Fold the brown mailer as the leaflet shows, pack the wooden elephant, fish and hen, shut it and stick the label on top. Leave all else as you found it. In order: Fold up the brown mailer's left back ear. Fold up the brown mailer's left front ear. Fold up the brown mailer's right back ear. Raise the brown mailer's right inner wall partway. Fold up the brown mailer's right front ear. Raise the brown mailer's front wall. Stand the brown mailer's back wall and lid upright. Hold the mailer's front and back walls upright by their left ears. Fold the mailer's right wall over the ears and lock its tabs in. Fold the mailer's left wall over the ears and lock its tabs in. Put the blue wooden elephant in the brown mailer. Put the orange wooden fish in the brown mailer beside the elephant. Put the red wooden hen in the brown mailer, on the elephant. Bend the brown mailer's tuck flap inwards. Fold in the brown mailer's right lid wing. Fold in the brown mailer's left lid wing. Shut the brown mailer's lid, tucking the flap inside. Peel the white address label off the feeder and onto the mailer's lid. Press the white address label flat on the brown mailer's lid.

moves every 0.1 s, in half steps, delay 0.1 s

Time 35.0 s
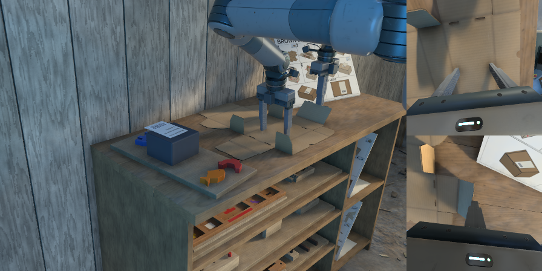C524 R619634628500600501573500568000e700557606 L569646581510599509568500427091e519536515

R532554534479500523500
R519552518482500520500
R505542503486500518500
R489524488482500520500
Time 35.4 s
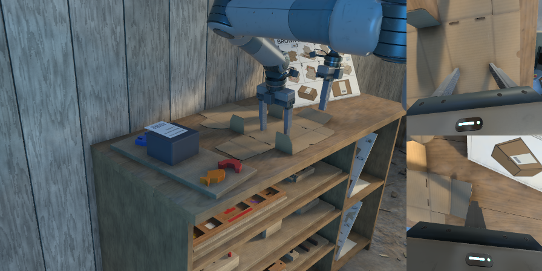C524 R624642633489599489572515568000e707561604 L569646581510599509568500427091e519536515

R477506479475500526500
R473488473474500529500
R472472476475500526500
R468470468484500518500e502502500
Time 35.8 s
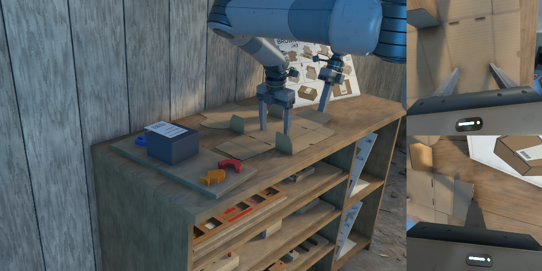C524 R622644631475594476568535564000e710566602 L569646581510599509568500427091e519536515

R458474460
R450486450
R445494449
R450482452
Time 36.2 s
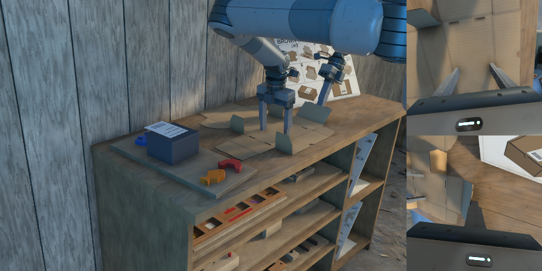C524 R617641627469591472566542562000e710565603 L569646581509599509568500427091e519536515

R453466455
R456450459
R455444457
R450448452
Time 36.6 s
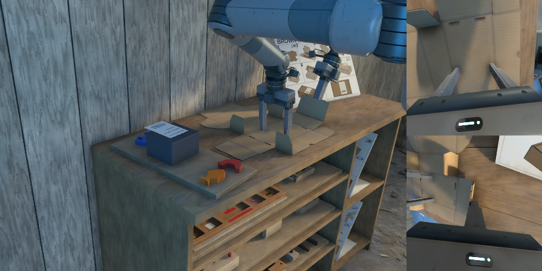C524 R610635620469591472566541562000e706564604 L569646581509599509568500427091e519536515

R452452453
R465466465
R479482478
hold
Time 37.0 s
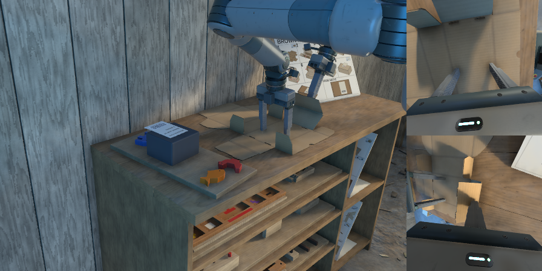C524 R603628614469591472566542562000e704563604 L569646581510599509568500427091e519536515

hold
hold
hold
R531496520506500492500e511482504
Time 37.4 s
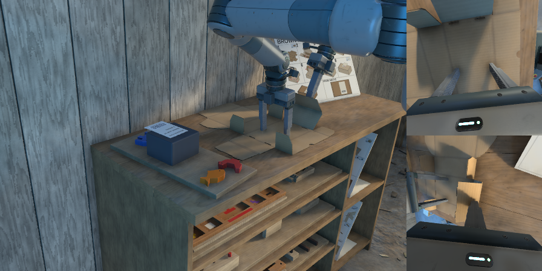C524 R602627613469591472566542562000e703563604 L569646581510599509568500427091e519536515

R565494532513500485500e528468506
R591492514520500479500
R601496477521500477500
R598502445521500477500
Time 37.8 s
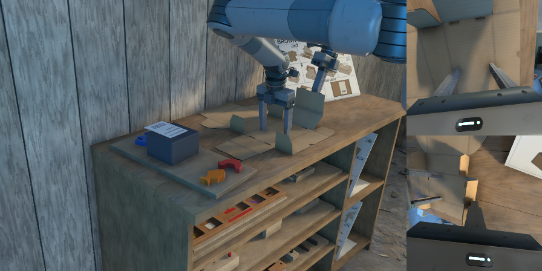C524 R610627616475594477568534564000e708559605 L569646581510599509568500427091e519536515

R586514429523500474500
R557536434524500472500
R524560445526500469500
R502584463521500475500
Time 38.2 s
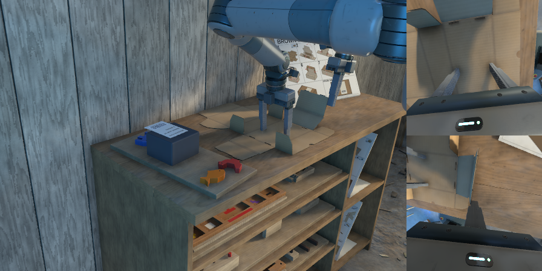C524 R625630606490599491572513568000e715557604 L569646581510599509568500427091e519537515

R492596475516500482500
R494588485
R496568491
R487540487e477518497
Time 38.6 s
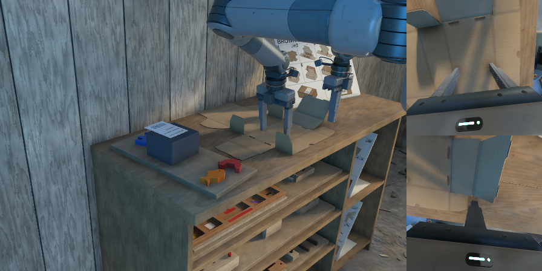C524 R624644602500600500573500568000e708565603 L569646581510599509568500427091e519536515

R479518478
R479494478
R481482480
R487468487
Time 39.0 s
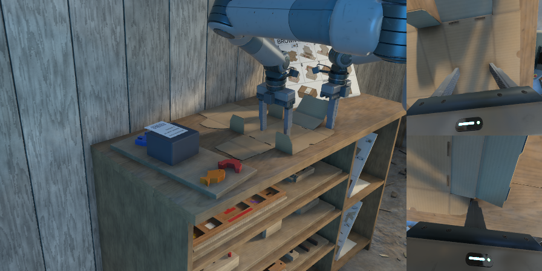C524 R622647600500600500573500568000e706565603 L569646581510599509568500427091e519536515

R482456484
R476452477
R474452475497498503500
R490462494492498508500
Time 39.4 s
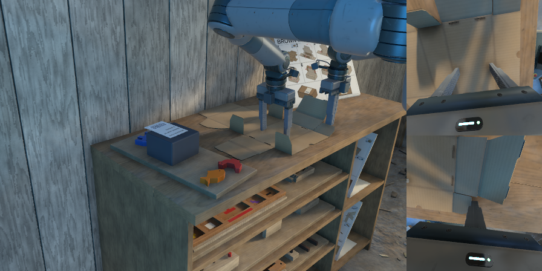C524 R621641598501600501573498568000e704562604 L569646581509599509568500427091e519536515

R513484513487498513500
R527516527480500521500
R529540530479500523500
R519548518481500523500
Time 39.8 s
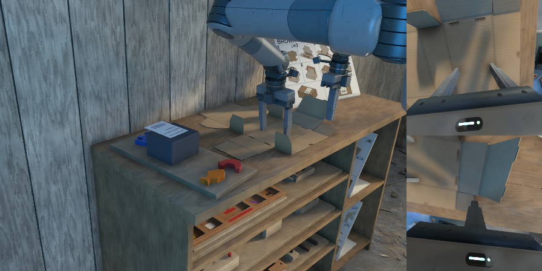C524 R621638599496600495573506569000e709562604 L569646581510599509568500427091e519536515

R505540505486500518500
R490522490489500513500
R477506479491500512500
R474488477484500518500
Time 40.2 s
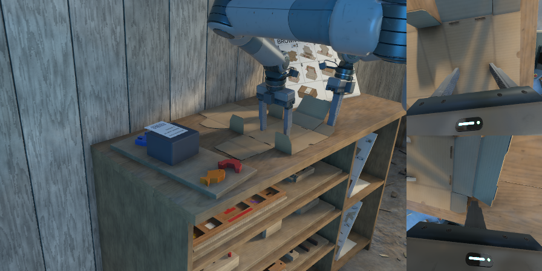C524 R623645600484598485571521567000e717566601 L569646581510599509568500427091e519536515

R476472477479500523500
R474462475480500521500e518494498
R463458465
R453462455495500505500
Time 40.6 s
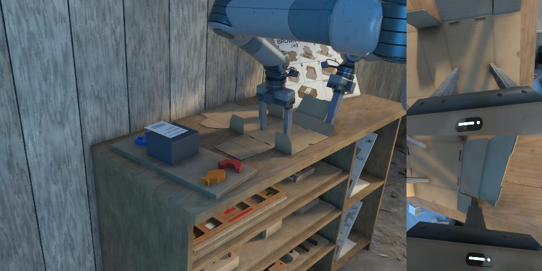C524 R620642598475594477569534564000e720566600 L569646581509599509568500427091e519536515

R445470447502500498500
R447482448505500495500
R447496448506500492500
R450512452508500492500
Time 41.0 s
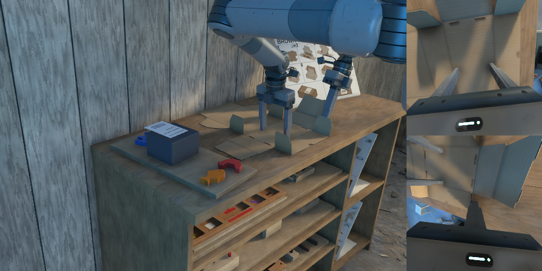C524 R613637591474594476568535564000e714565602 L569646581510599509568500427091e519537515

R450524452508500492500
R455540457508500492500
R463546465506500492500
R476538477
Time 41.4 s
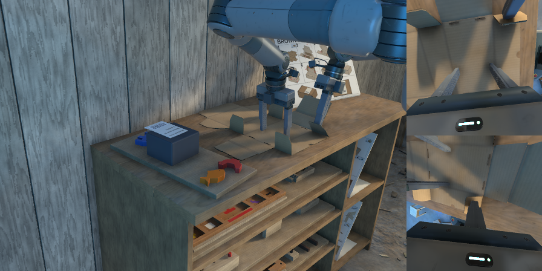C524 R605640584478596481570529565000e704568602 L569646581510599509568500427091e519536515

hold
hold
hold
hold
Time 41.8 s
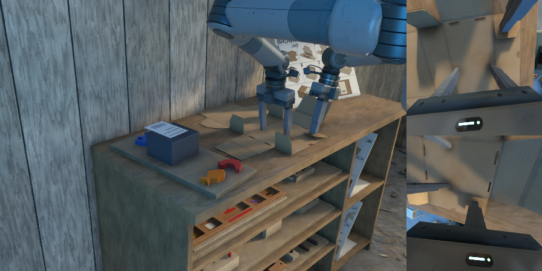C524 R602644581481597482570526566000e699571602 L569646581510599509568500427091e519536515

hold
R497458495502500498500 L502524500
R494418493502498498510e484454518 L500528500
R495396495505484497500 L500530500
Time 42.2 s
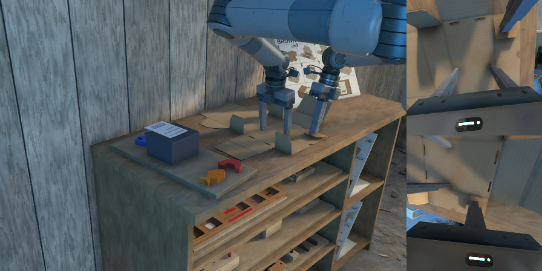C524 R602642580481597483571526566000e698569603 L569646581510599509568500427091e519537515

R502408500510468498521
R509436504514444497500
R514462509516426498521
R517478512518412498500
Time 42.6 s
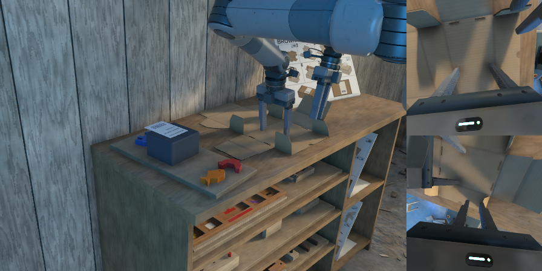C524 R602628580485598485556521580046e695560606 L569646581510599509568500427091e520537515

R519486512520406499521
R520490514520404499500
R520494514520404499512
R520498516518402498500e489472507
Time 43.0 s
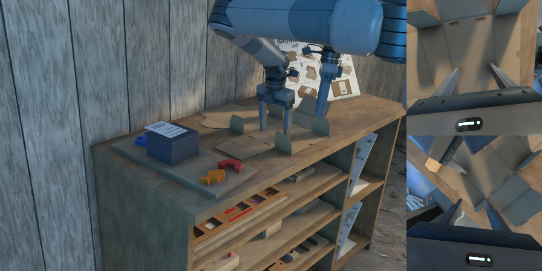C524 R605626582491599490516512598073e694557607 L569646581510599509568500427091e520537515

R522504515518402496508e491474506
R522510515515402494500e493478506
R522522514513406493500e495488503
R517548512509424494500e496506499
